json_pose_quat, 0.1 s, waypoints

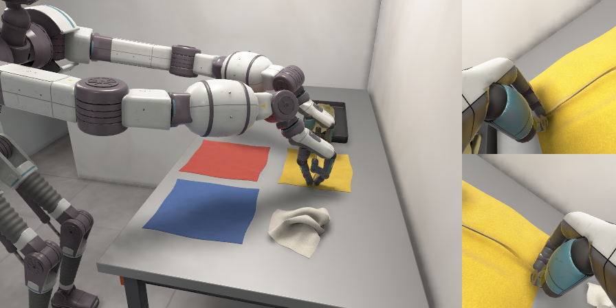R 1040 2 879, -1 1 -100, 100 1 -1, 0, tips 22 47 151, 25 67 153, 9 55 79. L 1040 221 879, -1 -1 -100, -100 1 1, 0, tips 23 -48 152, 26 -67 153, 9 -56 80. Base. Camera 1038 -983 1435, -22 87 -44, 97 24 0
{"right": {"position": [1.040, 0.002, 0.879], "rotation": [0.007, -0.704, -0.710, 0.002], "gripper": 0.000, "thumb": [0.022, 0.047, 0.151], "index": [0.025, 0.067, 0.153], "middle": [0.009, 0.055, 0.079]}, "left": {"position": [1.040, 0.221, 0.879], "rotation": [0.005, 0.705, -0.709, 0.001], "gripper": 0.000, "thumb": [0.023, -0.048, 0.152], "index": [0.026, -0.067, 0.153], "middle": [0.009, -0.056, 0.080]}, "base": [0.000, 0.000, 0.000]}

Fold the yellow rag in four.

{"right": {"position": [1.040, 0.002, 0.873], "rotation": [0.008, -0.704, -0.710, 0.006], "thumb": [0.024, 0.066, 0.145], "index": [0.028, 0.050, 0.146]}, "left": {"position": [1.040, 0.221, 0.876], "rotation": [0.006, 0.705, -0.709, -0.002], "thumb": [0.024, -0.066, 0.145], "index": [0.028, -0.050, 0.146], "middle": [0.009, -0.056, 0.079]}}
